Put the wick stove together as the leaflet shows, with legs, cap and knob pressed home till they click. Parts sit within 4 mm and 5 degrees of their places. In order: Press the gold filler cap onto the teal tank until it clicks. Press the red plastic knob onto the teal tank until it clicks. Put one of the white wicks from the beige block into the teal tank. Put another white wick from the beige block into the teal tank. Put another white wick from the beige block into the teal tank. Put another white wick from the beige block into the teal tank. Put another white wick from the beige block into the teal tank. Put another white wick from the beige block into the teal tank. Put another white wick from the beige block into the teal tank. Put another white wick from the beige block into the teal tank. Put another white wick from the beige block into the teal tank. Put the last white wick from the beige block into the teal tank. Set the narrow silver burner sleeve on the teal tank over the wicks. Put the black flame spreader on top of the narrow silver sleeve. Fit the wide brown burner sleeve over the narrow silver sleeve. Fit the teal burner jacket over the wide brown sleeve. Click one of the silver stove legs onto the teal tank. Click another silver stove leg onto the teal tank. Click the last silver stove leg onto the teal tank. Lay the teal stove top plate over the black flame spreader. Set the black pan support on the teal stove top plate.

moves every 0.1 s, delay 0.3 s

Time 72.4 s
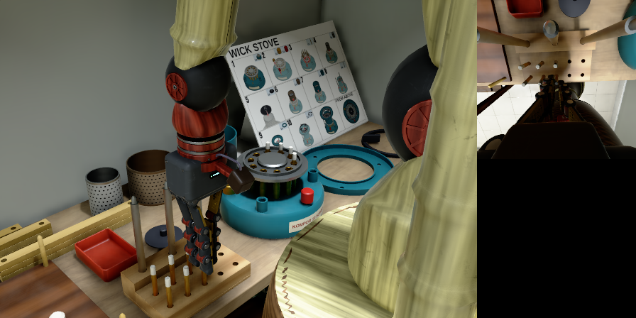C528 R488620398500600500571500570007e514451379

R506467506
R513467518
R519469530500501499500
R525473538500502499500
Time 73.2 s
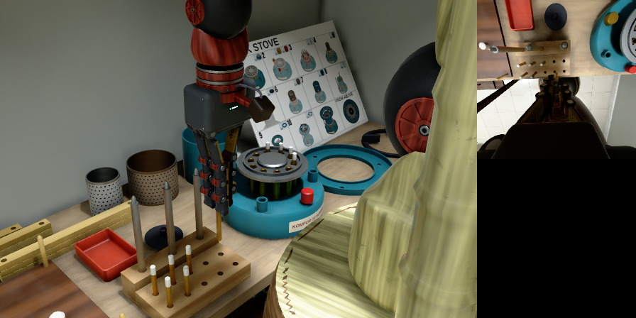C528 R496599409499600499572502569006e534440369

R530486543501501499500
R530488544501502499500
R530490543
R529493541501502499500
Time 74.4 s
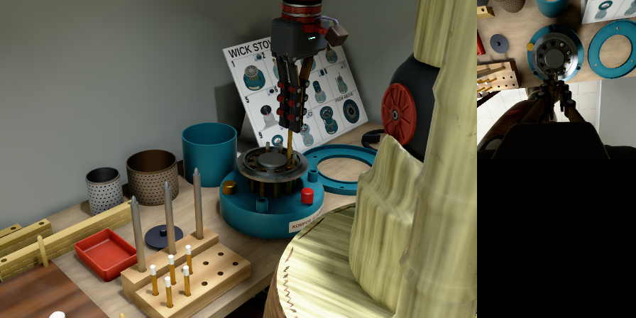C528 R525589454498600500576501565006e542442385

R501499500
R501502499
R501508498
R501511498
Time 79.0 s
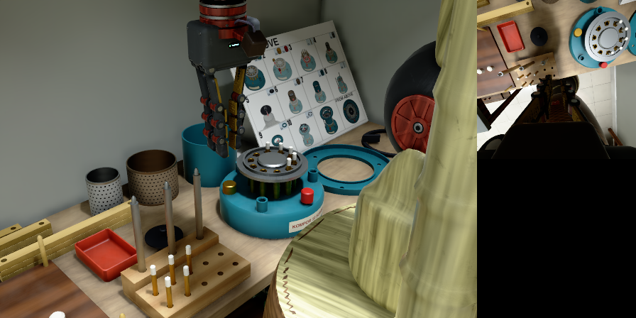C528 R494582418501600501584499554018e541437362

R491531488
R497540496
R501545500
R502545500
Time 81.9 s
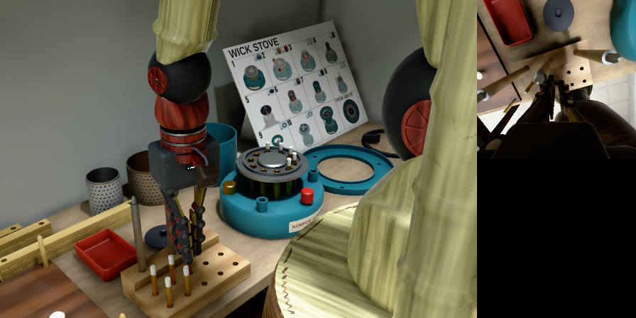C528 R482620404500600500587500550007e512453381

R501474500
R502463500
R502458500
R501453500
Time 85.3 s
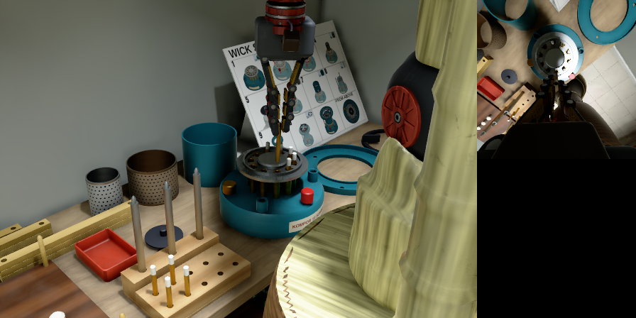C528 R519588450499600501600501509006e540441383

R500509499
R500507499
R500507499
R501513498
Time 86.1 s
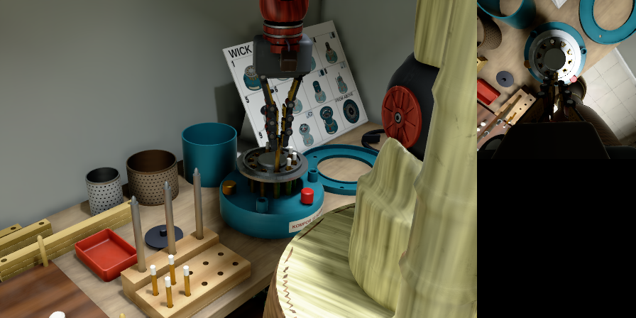C528 R519597450500600501600500509006e538445388

R501507498500500501507
R501500498501500500500
R500498498
hold
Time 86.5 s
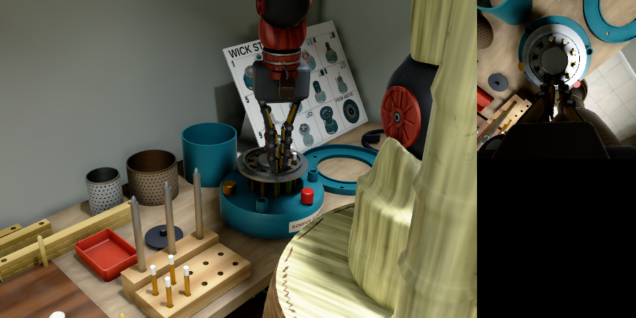C528 R519606450500600501600500509006e536449396

hold
hold
hold
hold
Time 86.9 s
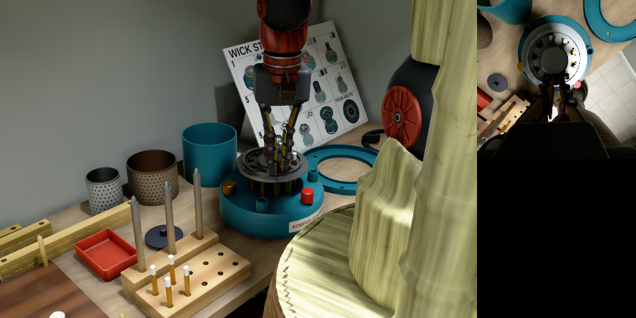C528 R519607450500600501600500509011e536449396

R501488499500500500504
R500478498
R496475492500499500500
R491479483500497500500
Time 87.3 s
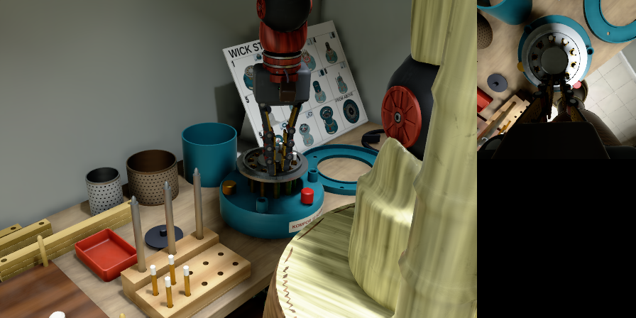C528 R519607450500600501600500509014e536449396

R483486473500495500500
R477492463499494500500
R474498458499494500500
R474502456499493500500
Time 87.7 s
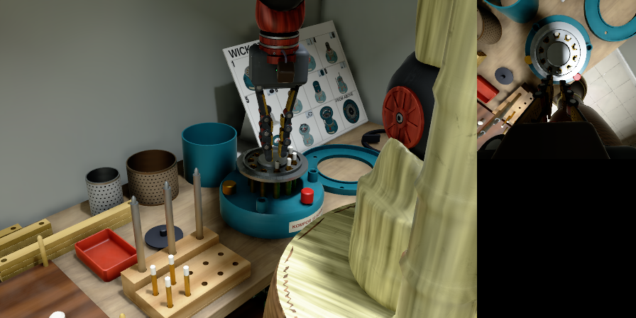C528 R516598446500600502599500512014e537445388

R474505456499493501500
R474507456499493501500
R474508457499493501500
R474510457499493501500
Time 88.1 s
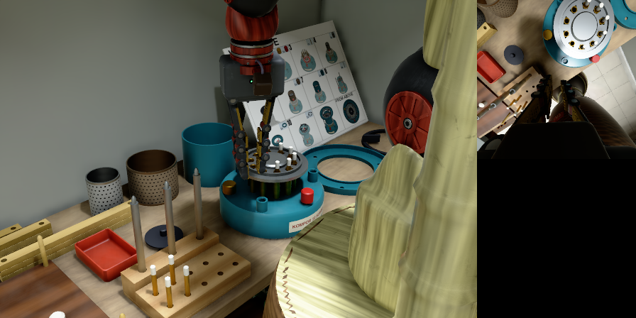C528 R505598428501600501598499522018e535442378

R474512457498493501500
R475513458498493501500
R476515461498493502500
R479516465499494502500
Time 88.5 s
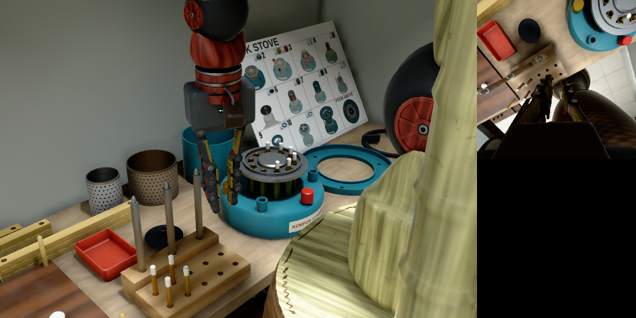C528 R493602409501600502595498532018e531442372

R486515475499496501500
R492513485
R497507494498499502500
hold
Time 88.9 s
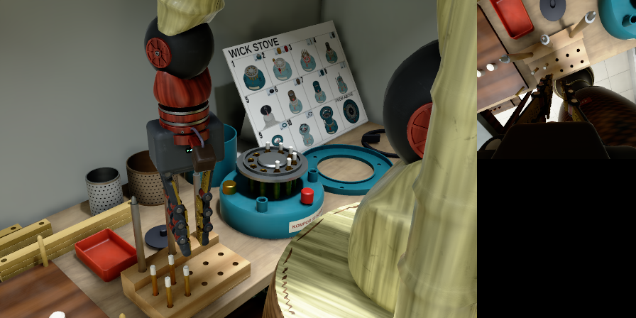C528 R484609394501600501591499540018e522445369

hold
R502499500500500500500
hold
hold
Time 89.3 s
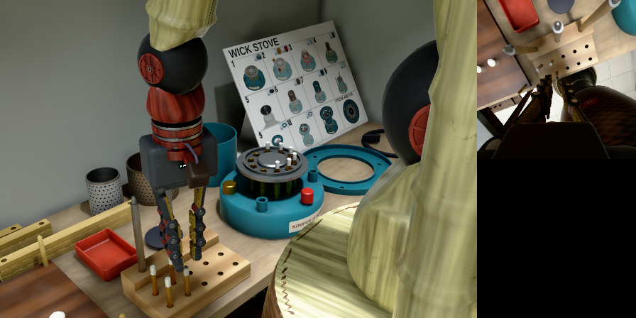C528 R482612391500600500591500542018e518447370

hold
hold
hold
R502498501
hold
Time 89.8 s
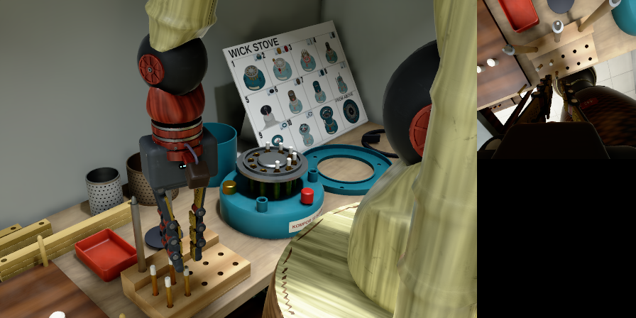C528 R482612391500600500591500542018e518447370

hold
hold
R502507500
R502515500
R501517500
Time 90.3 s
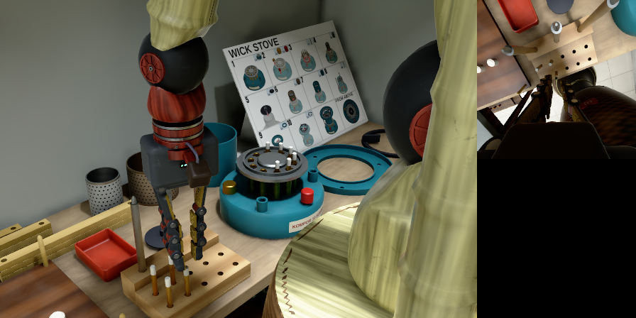C528 R482612392500600500591500542018e518447370

R500513500500500501482
R501507500
R503502500
R502500500
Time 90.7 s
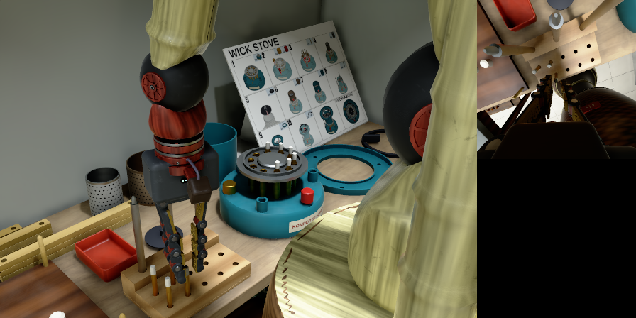C528 R482618392500600500591500542018e514450373

hold
hold
hold
R501498500
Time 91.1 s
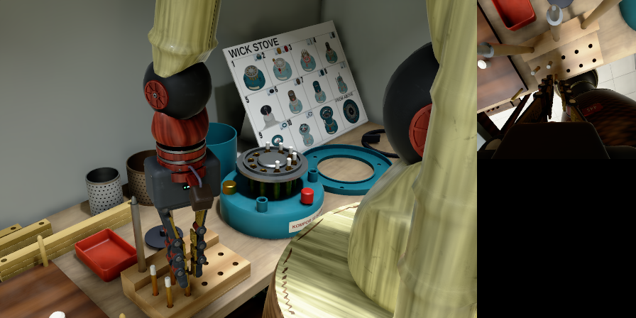C528 R482620391499600500591501542009e512452374

hold
hold
hold
R502487500
R502475500
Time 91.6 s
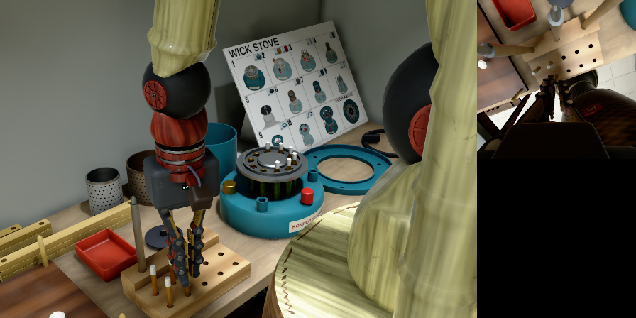C528 R482620391499600500591501542006e512452374

R501466500
R502463501
R504463509500501499500
R507466518500502499500
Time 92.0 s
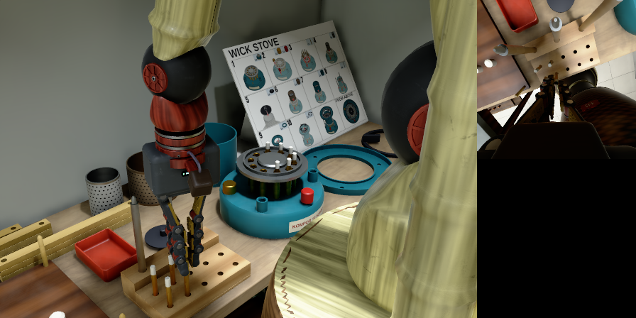C528 R482613391499600500591501542006e517449371

R511468529500504499500
R514470538500505499500
R517474544500506499500
R518479546501506499500
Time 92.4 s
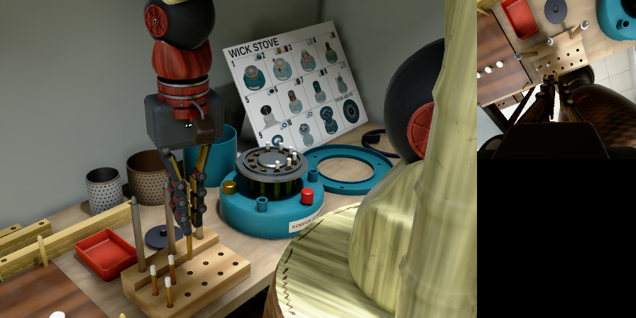C528 R484600395499600500591501541006e529441365

R518482547502506499500
R519485547501506499500
R519487548501506499500
R520490549502506499500
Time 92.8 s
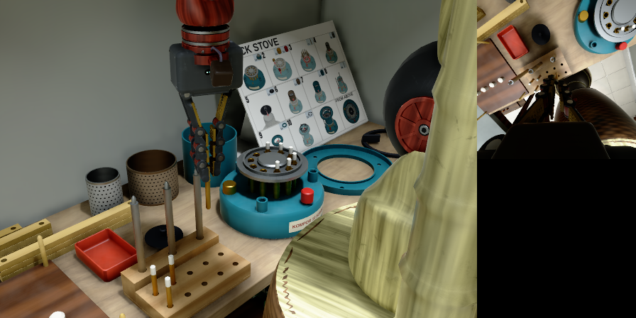C528 R491588415499600499595501532006e536439365

R520493550502506500500
R519495550501507500500
R519498550501507499500
R519501549502506499500
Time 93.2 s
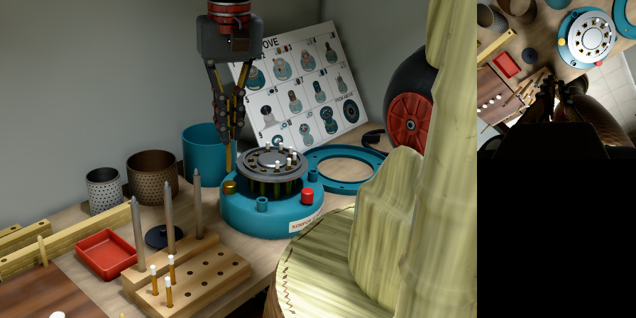C528 R498583435499600500597501524006e537439372

R518505546502506500500
R517508541501506500500
R512511530501504499500
R507511518
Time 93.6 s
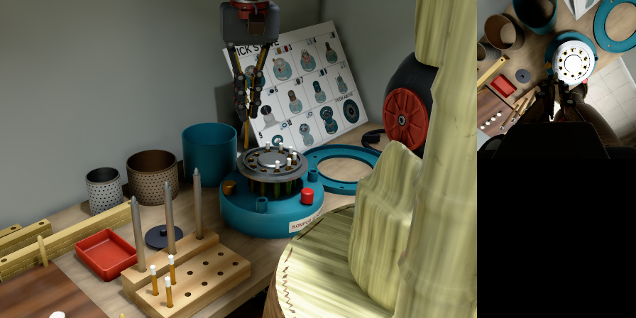C528 R506583457499600500599501514006e536442384

R503507507502501500500
hold
hold
hold
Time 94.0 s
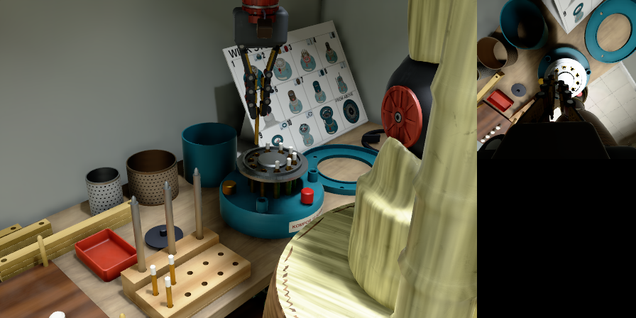C528 R510588468499600500600501510006e535446395

hold
hold
hold
R499498498
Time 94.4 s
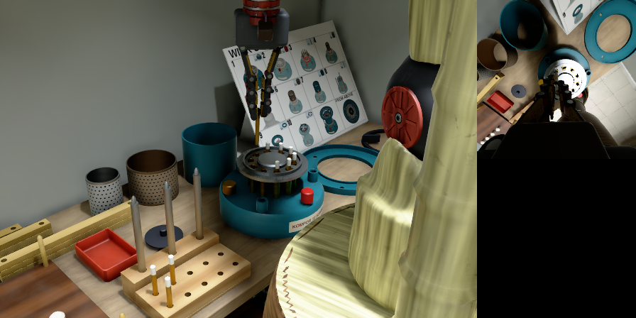C528 R510588468499600502600501509006e535446395

R499498497
hold
hold
hold
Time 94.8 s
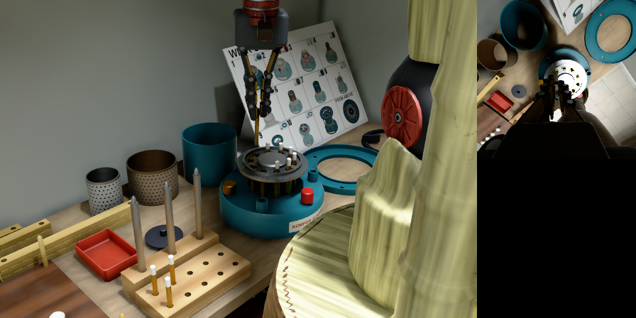C528 R510588468499600502600501509006e535446396

R500505499499500499500
R501511498
R500512498
R500508498
R500506498
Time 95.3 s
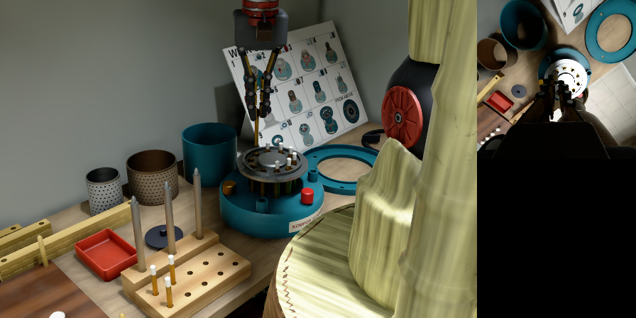C528 R510589468499600501600501509006e535447396

R501508498
R500517499
R500525499
R500526499
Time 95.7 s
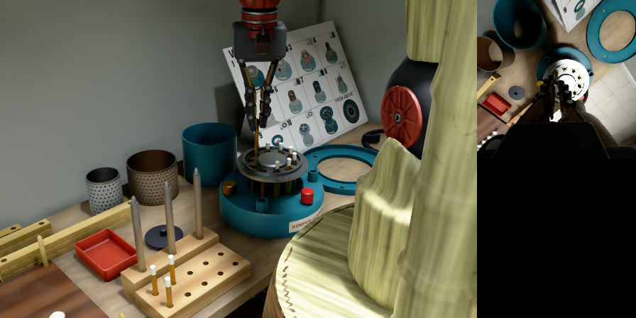C528 R510594468500600500600500509006e534449399

R500520499501500500510
R500510498501500500507
R500502498
hold
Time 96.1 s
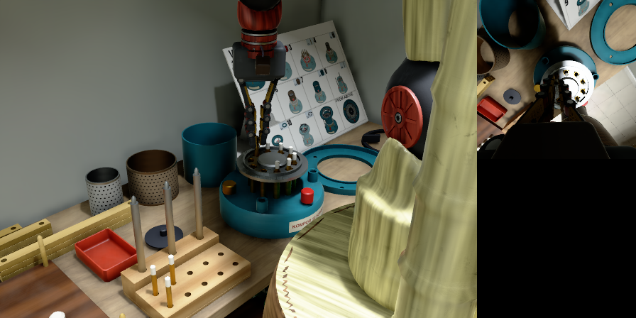C528 R510604468500600500600500509007e532454405

hold
hold
R500499499
hold
